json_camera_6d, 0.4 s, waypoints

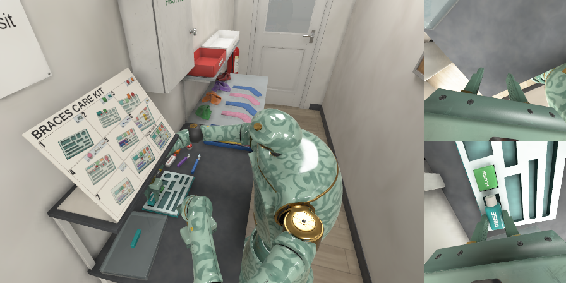R -280 264 1060, 0 80 60, 97 15 -19, 31. L -42 362 788, 1 79 62, 84 -34 41, 50. Base. Camera 887, 0 -80 -60
{"right": {"position": [-0.280, 0.264, 1.060], "rotation": [0.243, -0.580, 0.778, 0.970, 0.148, -0.192], "gripper": 0.031}, "left": {"position": [-0.042, 0.362, 0.788], "rotation": [-0.535, -0.515, 0.670, 0.845, -0.338, 0.414], "gripper": 0.050}, "base": [0.000, 0.000, 0.000]}

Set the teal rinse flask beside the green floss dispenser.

{"right": {"position": [-0.280, 0.266, 1.061], "rotation": [0.248, -0.577, 0.778, 0.969, 0.147, -0.200], "gripper": 0.029}, "left": {"position": [-0.042, 0.362, 0.788], "rotation": [-0.535, -0.515, 0.670, 0.845, -0.338, 0.414], "gripper": 0.050}, "base": [0.000, 0.000, 0.000]}
